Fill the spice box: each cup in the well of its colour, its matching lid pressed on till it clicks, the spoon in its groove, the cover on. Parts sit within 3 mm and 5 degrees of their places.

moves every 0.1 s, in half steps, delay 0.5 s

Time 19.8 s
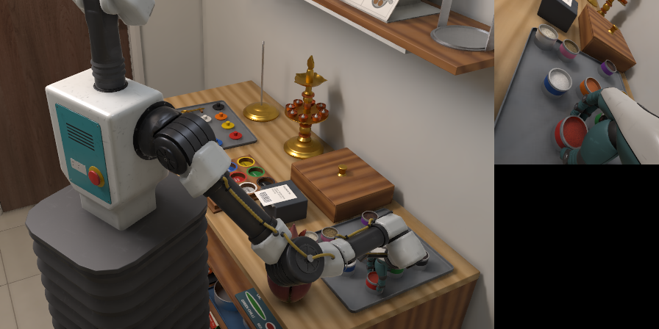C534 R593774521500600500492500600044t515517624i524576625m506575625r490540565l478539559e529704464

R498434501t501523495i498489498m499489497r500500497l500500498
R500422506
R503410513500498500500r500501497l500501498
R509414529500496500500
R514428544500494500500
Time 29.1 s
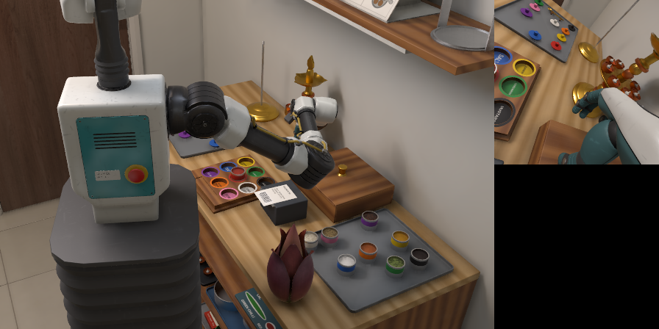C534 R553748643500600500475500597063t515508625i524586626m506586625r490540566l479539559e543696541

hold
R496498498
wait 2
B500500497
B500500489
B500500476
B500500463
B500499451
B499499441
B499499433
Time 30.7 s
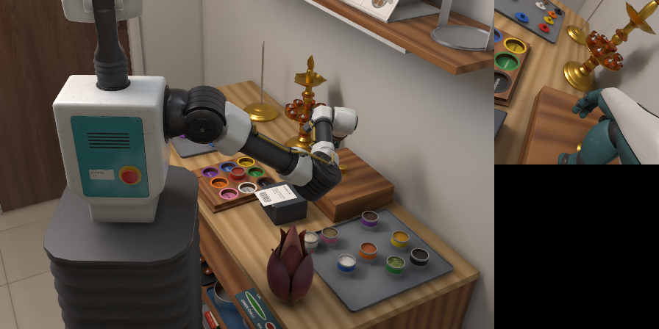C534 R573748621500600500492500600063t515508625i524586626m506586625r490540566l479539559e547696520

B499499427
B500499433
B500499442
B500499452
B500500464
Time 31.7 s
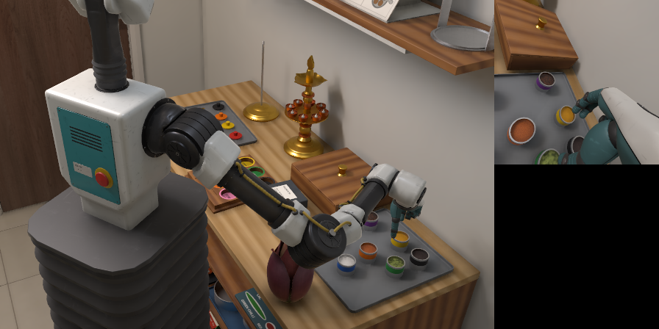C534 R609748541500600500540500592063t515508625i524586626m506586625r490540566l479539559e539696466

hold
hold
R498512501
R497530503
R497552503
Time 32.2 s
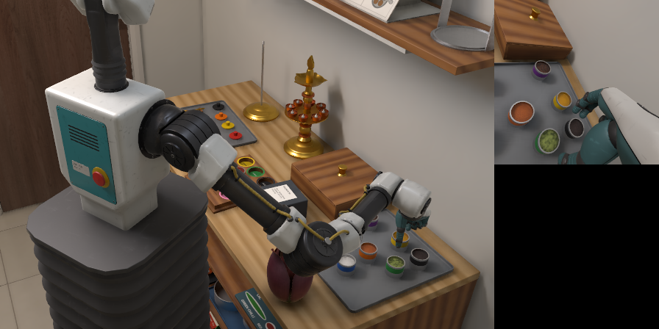C534 R610748536500600500543500590063t515508625i524586626m506586625r490540566l479539559e538696464

R498564501
R497572503
R497570503
R497560503
R498550501
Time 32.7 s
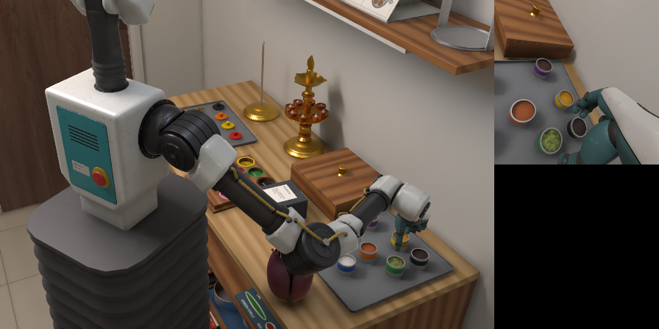C534 R610754536500600500543500590063t515508625i524586626m506586625r490540566l479539559e536699467

R497538500
R497528500
hold
R497502500
hold
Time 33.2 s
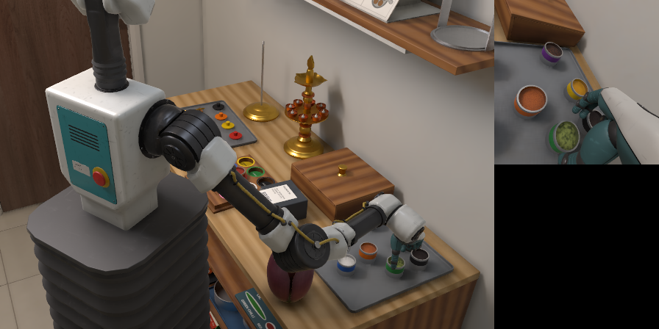C534 R610770537500600500543500590063t515508625i524586626m506586625r490540566l479539559e533705476

hold
R497496500
hold
R499494498
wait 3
Rt500504500i500496500m500495500
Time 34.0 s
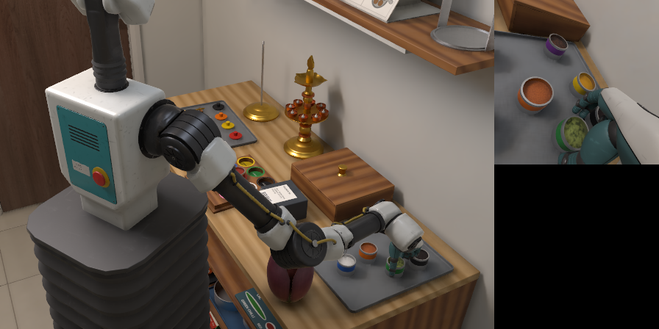C534 R610775537500600500543500590063t515508625i524586626m506586625r490540566l479539559e532706478

hold
Rt500504500i500496500m500495500
Rt500504500i500495500m500495500
Rt500504500m500495500
Rt500504500i500495500m500495500
Rt500504500i500495500m500495500
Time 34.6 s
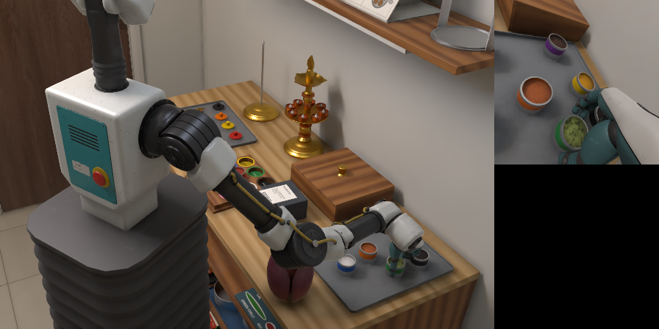C534 R610774536500600500543500590058t515510625i524583626m506582625r490540566l479539559e532706478

Rt500504500i500494500m500495500
Rt500499500i500494500m500499500
Rt500505499i500498499m500498499
Rt501515498i499495499m500495498r500500497l500501498
Rt502524496i499492498m500491497l501500497
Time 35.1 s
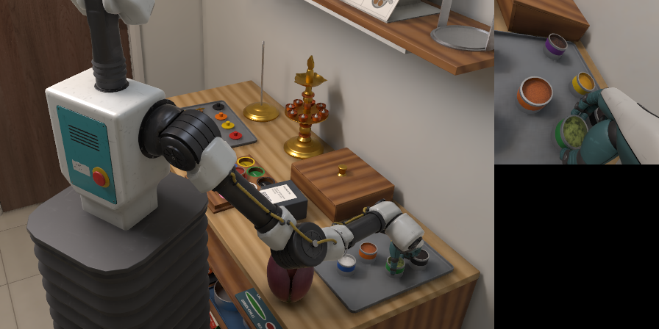C534 R610774536500600500543500590047t515515625i524577626m506576625r490540566l479539559e532706478

R498494501i499490498m500490497r500500497
R498478501t501523495i499488498m499488497r500500497l501500498
R498462501r500500497l501500498
R499444498l500500498
R496436498r500500497l500500498
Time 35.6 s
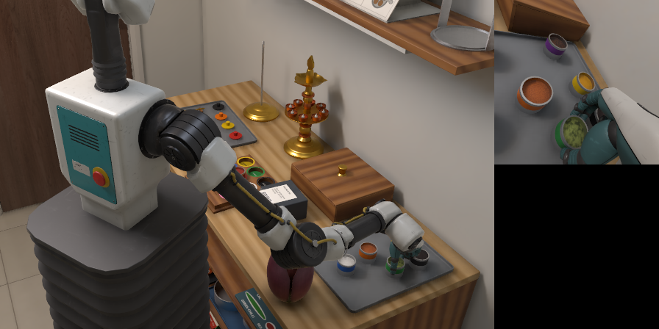C534 R610774536500600500543500590043t515516624i524575625m506574625r490540564l479540558e532706478

R494420502500498500500
R490410506501494502500r500501497l500501498
R478412514501488502500
R469426519500484500500
R467456520500484500500r500501498l500501498
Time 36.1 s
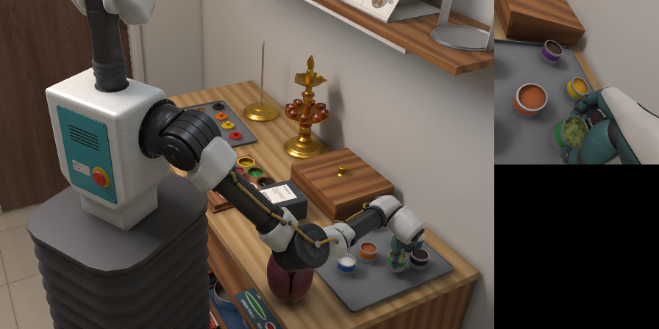C534 R610765536500600500543500590043t515517624i524575625m506574625r490540561l479539555e534704473

R473480518500486500500
R484496509
Rr500501499l500501499
hold
hold
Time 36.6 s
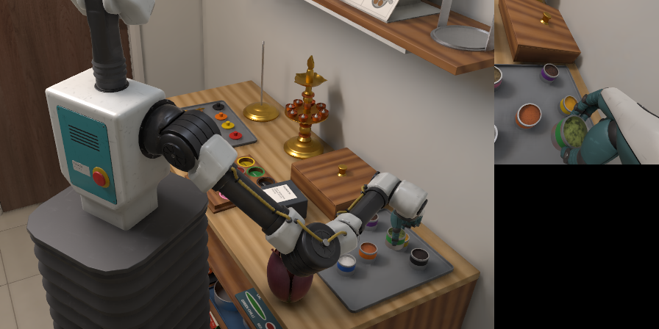C534 R605748540500600500534500594043t515517624i524575625m506574625r490541558l478540552e537697465

B502503503
B508512512
B517524526
B525536539
R493496517 B531545548
B534550552
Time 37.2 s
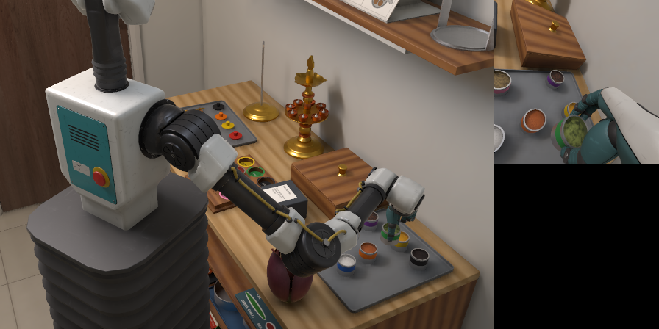C534 R604748541500600500531500595043t515517624i524575625m506574625r490542556l478542550e537697466

B534550552
B531546549
B525537540
B517527529
B509514515
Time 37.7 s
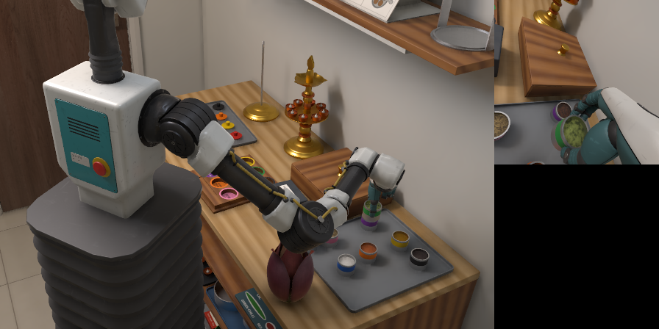C534 R591748579500600500519500598043t515517624i524574625m506574625r490542556l478542550e533698501

hold
hold
hold
hold
hold
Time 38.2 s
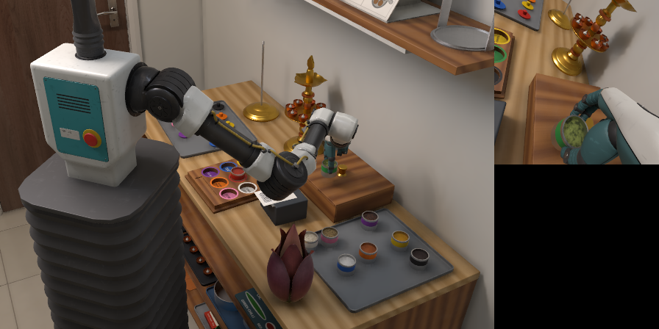C534 R569748623500600500505500600043t515517624i524574625m506574625r490542556l478542550e525697531

hold
hold
hold
hold
hold
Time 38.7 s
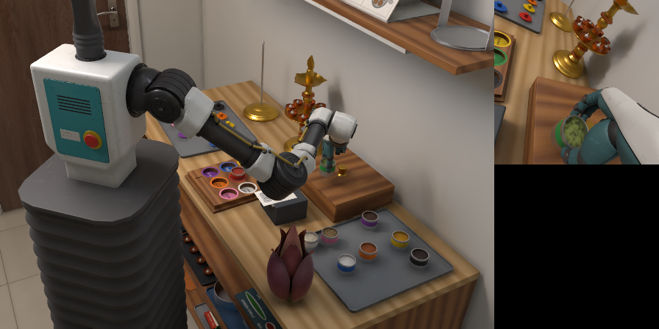C534 R570748622500600500505500600043t515517624i524574625m506574625r490542556l478542550e525697532

R478494508
R455494521
R426496537
R409496547500498500500
R397496555
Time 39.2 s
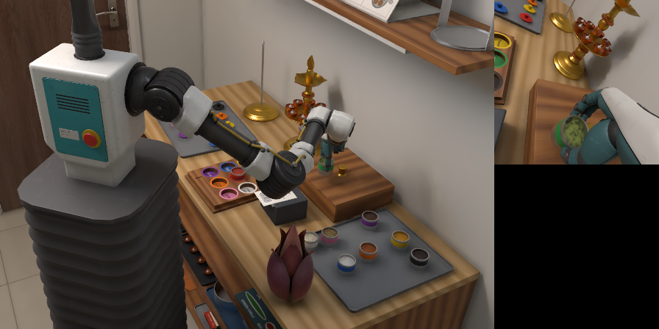C534 R569748622500600500505500600043t515517624i524574625m506574625r490542556l478542550e525697532

R394496558
R394498558
R394498558500498500500
R394504558
R395514556500498500500
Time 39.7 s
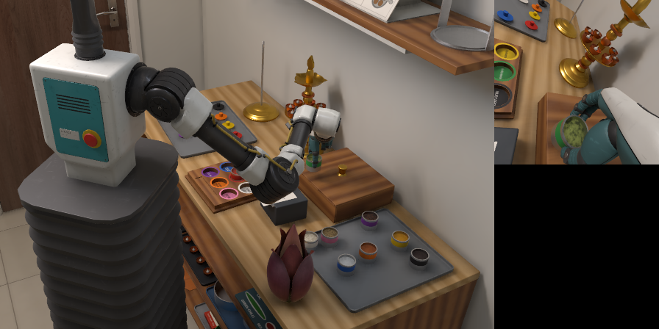C534 R555748629500600500504500600043t515517624i524574625m506574625r490542556l478542550e517707536

R406532550
R419544541
R446546526
R472540514
R491524502
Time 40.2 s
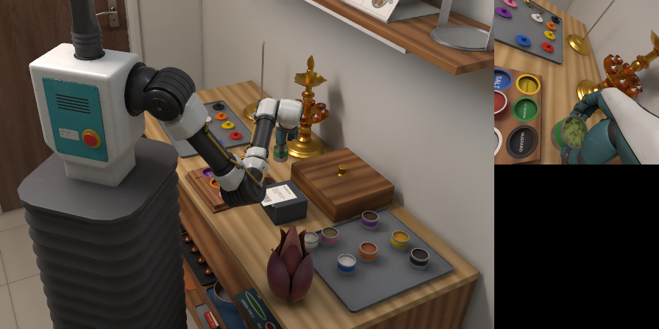C534 R529749643500600500503500600043t515517624i524574625m506574625r490542556l478542550e494721551

hold
hold
hold
R496512501i498487498m501489497r499501500
R494530502
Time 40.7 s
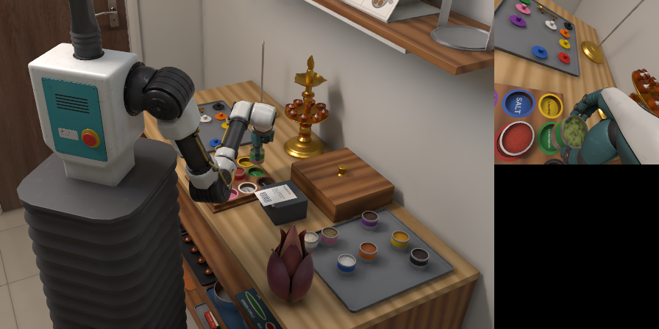C534 R514759651500600500503500600043t515517624i524574625m506574625r490542556l478542550e480725557

R496546501
R497550503
R497544500
R497532500
R499516498
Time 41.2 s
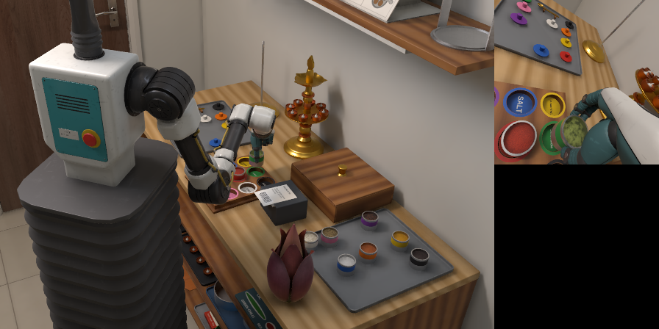C534 R514761651500600500503500600043t515517624i524574626m506574625r490543556l478542550e479725557

R497504500
hold
hold
R499498498t501511499i499494499m500494499
Rt499500500i500499500m500499500
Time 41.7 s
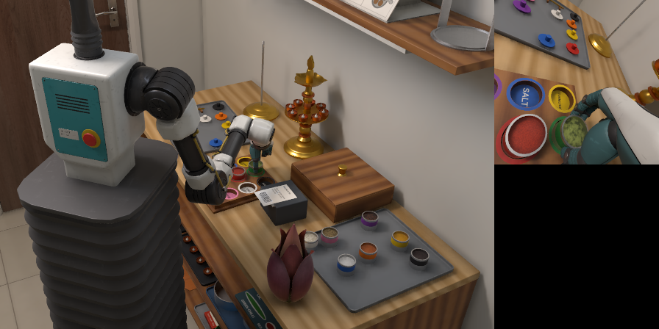C534 R514772651500600500503500600043t515517624i523574626m507574625r490543556l478542550e477726557

Rt500498500i500502500m500502500
R499492498t500496500i500504500m500504500
R499476498t500491500i500512500m500511500r500499502l500499501
R499456498t500491500m500511500r501497503l501498505
R505432496499502498500t500495500i500507500m500507500r500499505l500499504
R513416494499506498500t501500500r500499504l501498506
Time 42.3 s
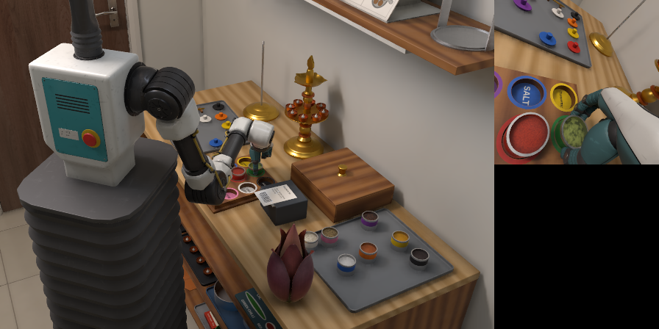C534 R514773651500600500503500600045t515515625i524575626m507575626r490543556l478542550e477726557

R536406487500514500500t500501500
R558412476500522500500t500501500r500500502l501499504
R582436463500530500500r500500502
R597460456500536500500r500500502
R604482449500540500500r500500502
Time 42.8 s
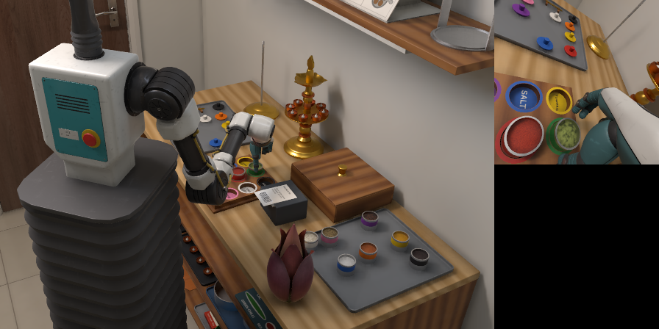C534 R515764651500600500504500600065t515506625i524587626m507586626r490541560l478540554e479725557

R602492446500540500500r500500502l500500501
R598496442500542500500r500500502
R598496439500542500500
R597496435499542498500
R593498433499540498500
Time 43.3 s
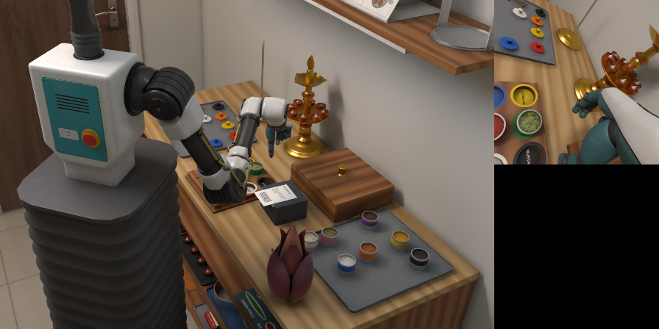C534 R533748644500600500527500596064t515507625i524587626m507586626r490541564l479539559e496720550

R592498429499540498500
R587496427502540499500
R586496423502542499500
R584498420500542500500
R581498417499542498500
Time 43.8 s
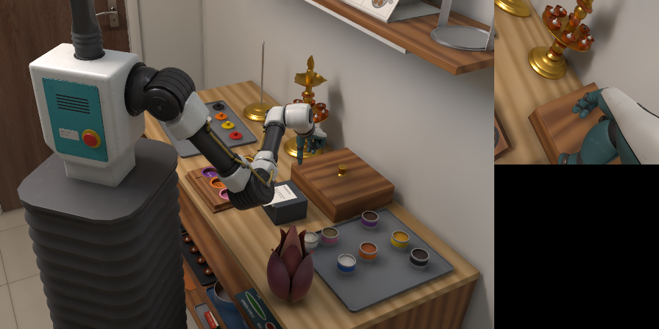C534 R558748629500600500559500581064t515507625i524587626m507586626r490541566l478539560e511712537

R579502413499542498500
R573512413499540498500
R569528414500538500500
R556548425500532500500
R544562438500526500500
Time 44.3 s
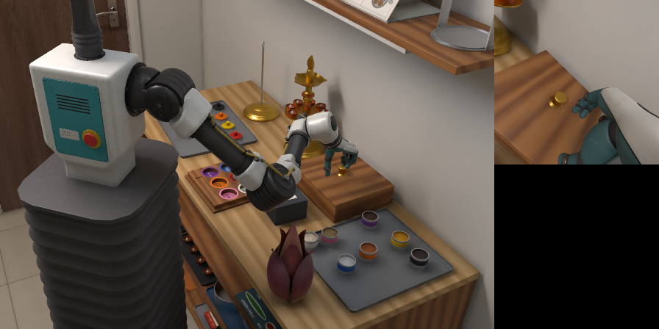C534 R581748610500600500583500556064t515507625i524587626m507586626r490541566l478539560e522700524

R524560463499516498500
R510546484499508498500
R500524497
hold
R497498500
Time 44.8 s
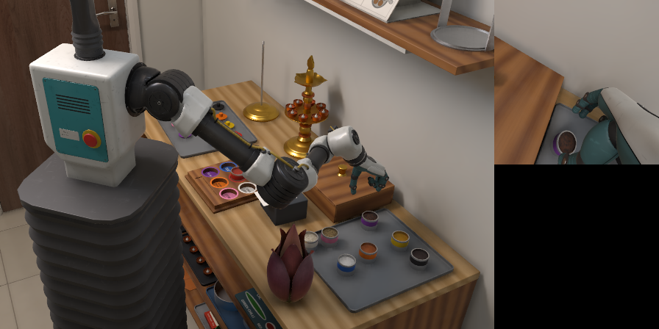C534 R598755590500600500596500527064t515507625i524587626m507586626r490541566l478539560e524696521

hold
hold
hold
hold
R497496503
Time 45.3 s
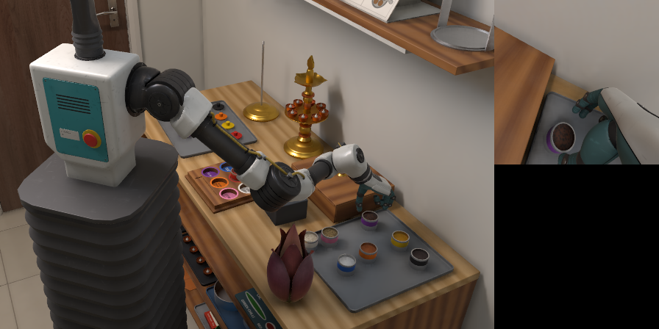C534 R601764587500600500598500522064t515507625i524587626m507586626r490541566l478539560e521700523

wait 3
R497510500
R499524498
R497536500
R497538500
R497534500
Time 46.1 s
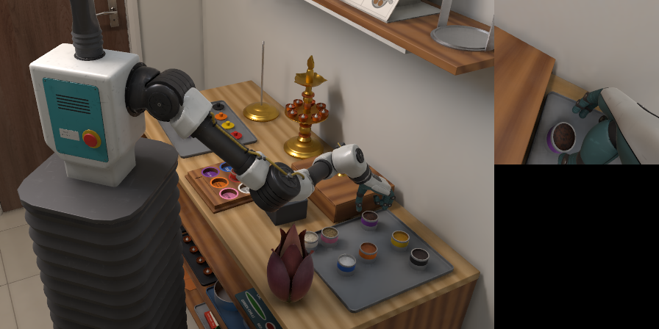C534 R601764587500600500598500522064t515507625i524587626m507586626r490541566l478539560e521700524

R497526500
hold
R497502500
hold
hold
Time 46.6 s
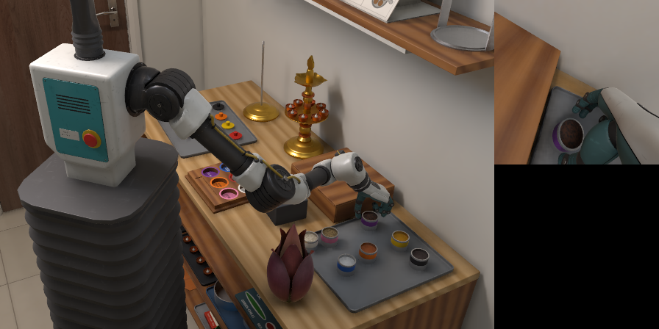C534 R601773587500600500598500522064t515507625i524587626m507586626r490541566l478539560e518705528

hold
Rt500504500i500498500m499495500
hold
Rt500504500m500495500
Rt500504500i500497500m500494500
R498496501t500504500m500495500
Rt500504500m500494500
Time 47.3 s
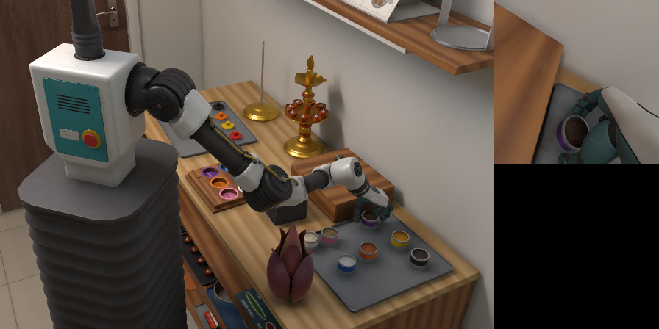C534 R601775587500600500598500522063t515508625i524586626m507585626r490541566l478539560e517706530

Rt500504500i500497500m500494500
Rt500504500i500496500m500494500
Rt500499499i500496499m500500499
Ri500494499
Rt500499500i500495500
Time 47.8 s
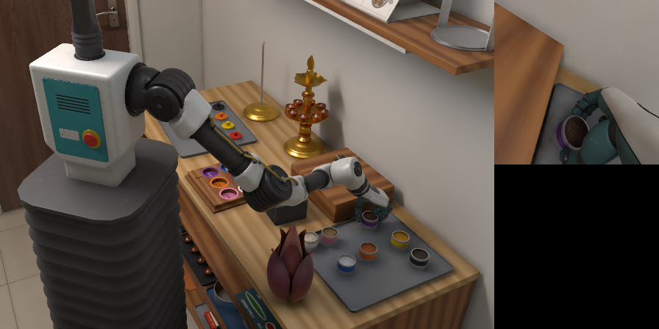C534 R601774587500600500598500522051t515514625i524583626m506577626r490541566l478539560e517706530

R497496500i500495500
Ri500495500
Ri500494500
Rt500509499i500496499m500497499l501500499
Rt501518498i499494499m500493499r500500497l501500497
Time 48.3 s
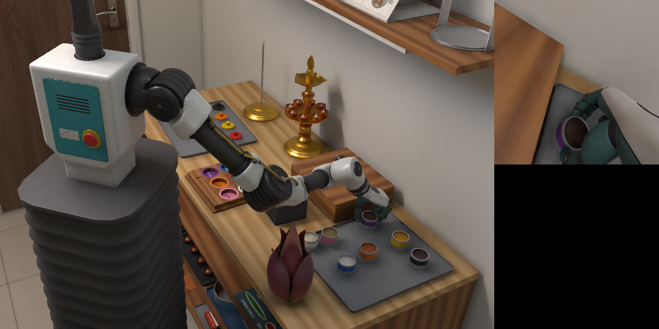C534 R601775587500600500598500522048t515513624i524576625m506576625r490541566l478539560e517706530

Rt502525496i499491498m500490498
Rt502522496r500500497
R497486500t502523495i499487497m500489497r500500497l501501497
R498468501
R498448501t501522496r500500497
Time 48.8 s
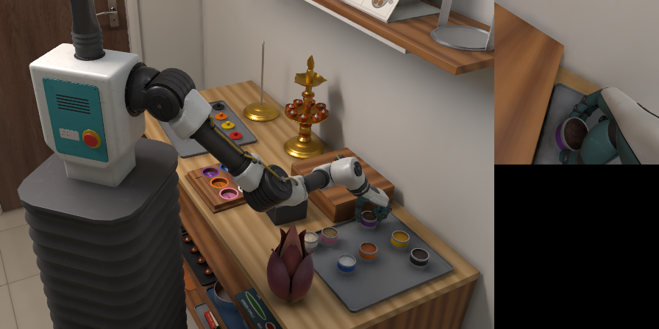C534 R601775587500600500598500522044t515514624i524573625m506574625r490541565l479539559e517706530

R497434503i498487497r500501497l500500498
R489420512500494500500
R478408530500484500500t502523496r500501497l500500498
R464410550500474500500
R451428566500466500500
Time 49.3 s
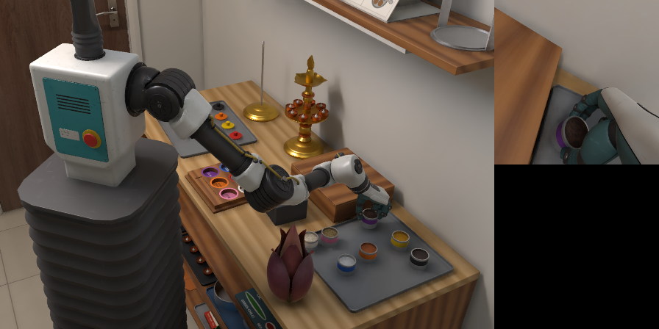C534 R601770587500600500598500522043t515516624i525573625m507574625r490541560l479540555e518704527

R442452574500460500500r499501499l500501499
R439476574501458502500
R438490572501458502500
R438496569500458500500
R436496566500458500500
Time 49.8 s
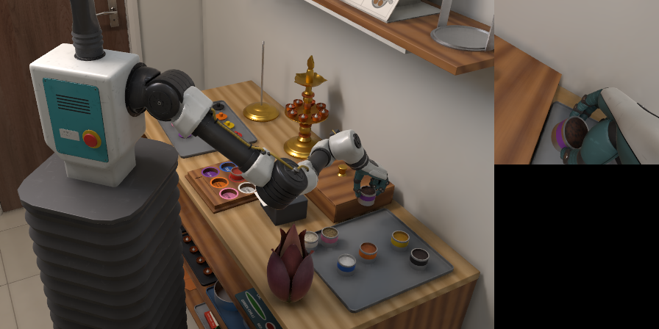C534 R595751595501600500593500537043t515515624i524573625m507574625r490542557l479540552e525694519

R435496562500460500500
R433496560500460500500
R432496559500458500500
R431496557500458500500
R430496553501458502500
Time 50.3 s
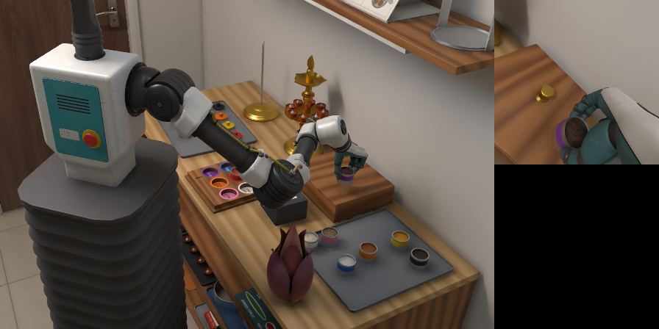C534 R580748613500600500574500567043t515515624i524573625m507574625r489542557l478541552e522700525

R428498549501458502500
R427496547500458500500
R423496546500458500500
R423496543500460500500
R422498538500460500500
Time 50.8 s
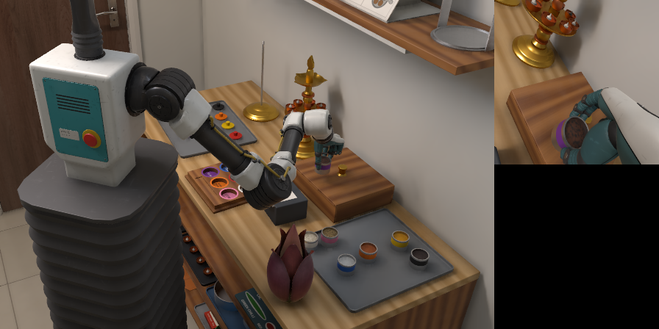C534 R563748627500600500546500589043t515515624i524573625m507574625r489542557l478541552e515708534

R422496536500460500500
R421496534500458500500
R418496534501458502500
R417496529501458502500
R416496525500460500500
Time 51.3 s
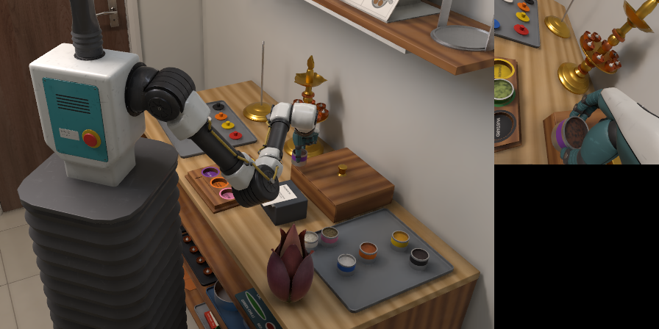C534 R545748637501600500512500599043t515515624i524573625m507574625r489542557l478541552e508714543

R415496524500460500500
R413496522498458501500t503523496r500501499l500501499
R411496519498458501500
R411496516500460500500
R408498513500460500500
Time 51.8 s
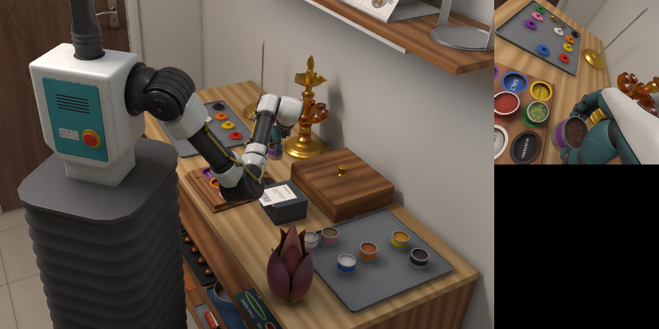C534 R525748645501600500477500597043t515515624i524573625m507574625r489542557l478541552e499718552

R409498510500458500500
R406502507500458500500
R405510506500458500500
R405524503498460501500
R411536501498462501500
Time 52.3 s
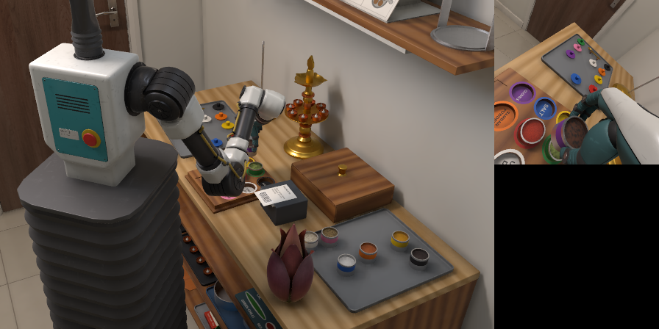C534 R503748649500600500445500583043t516515625i524573625m507573625r490543556l478542551e486722562

R428542499500470500500
R453542498500482500500
R477530498500492500500
R493514498
hold
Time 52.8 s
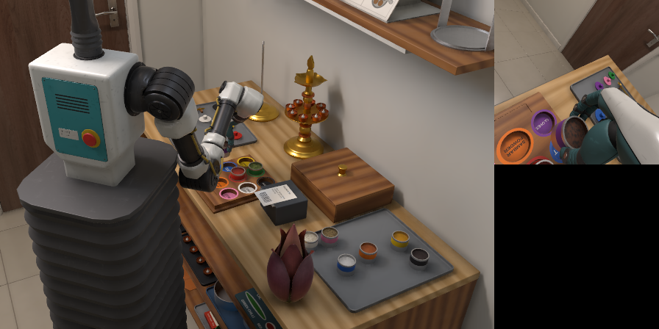C534 R481753650500600500419500559043t516515625i524573625m507573625r490543556l478542551e469723570

hold
hold
R496514498
R496532498
R496548498t501523496
